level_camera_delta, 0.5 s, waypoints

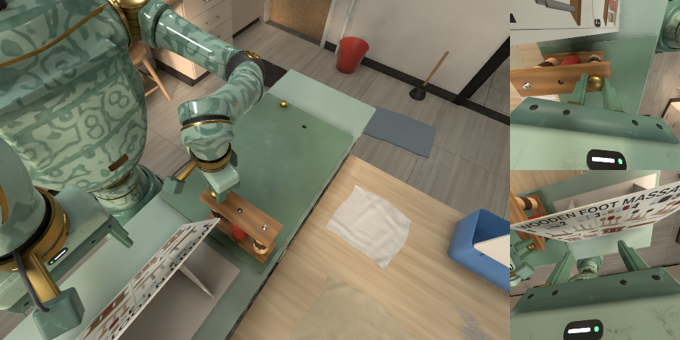R -191 360 80, 0 100 0, -58 0 -82, 80. L -61 502 272, -1 100 0, -59 0 81, 27. Base. Camera 1552, 4 84 55, 100 -4 0

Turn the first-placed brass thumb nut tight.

R500500500500500500500 L499499499500491500513 B500500500
